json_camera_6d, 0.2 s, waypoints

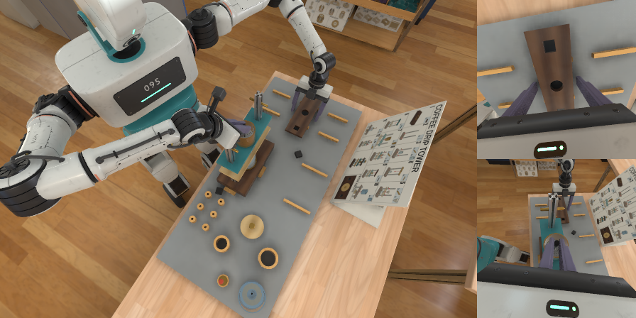R 17 -97 755, 49 -10 87, 70 63 -32, 12. L 295 -204 1097, -4 53 84, 86 45 -24, 101. Base. Camera 970, -5 -40 -91
{"right": {"position": [0.017, -0.097, 0.755], "rotation": [0.516, -0.768, -0.379, 0.705, 0.632, -0.321], "gripper": 0.012}, "left": {"position": [0.295, -0.204, 1.097], "rotation": [0.507, -0.717, 0.478, 0.861, 0.448, -0.241], "gripper": 0.101}, "base": [0.000, 0.000, 0.000]}

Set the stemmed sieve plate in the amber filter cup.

{"right": {"position": [0.017, -0.095, 0.760], "rotation": [0.516, -0.768, -0.379, 0.704, 0.633, -0.322], "gripper": 0.000}, "left": {"position": [0.295, -0.204, 1.096], "rotation": [0.507, -0.717, 0.478, 0.861, 0.448, -0.242], "gripper": 0.101}, "base": [0.000, 0.000, 0.000]}
